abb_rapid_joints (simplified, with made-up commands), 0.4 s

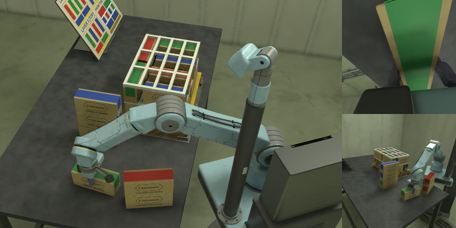R joints -77 58 -2 69 -15 63 4, 221 627 781, 1 -1 -100, 80 -60 1, 57. Torso joints 438. Base. Camera -735 663 2072, 66 -24 -71, -31 -95 3
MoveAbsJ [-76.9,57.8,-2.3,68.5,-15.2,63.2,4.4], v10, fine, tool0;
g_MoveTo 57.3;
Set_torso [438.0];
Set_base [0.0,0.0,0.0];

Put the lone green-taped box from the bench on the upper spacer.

MoveAbsJ [-76.9,55.7,-2.4,68.4,-16.0,65.8,3.5], v30, fine, tool0;
g_MoveTo 47.6;
Set_base [-0.1,0.0,0.0];
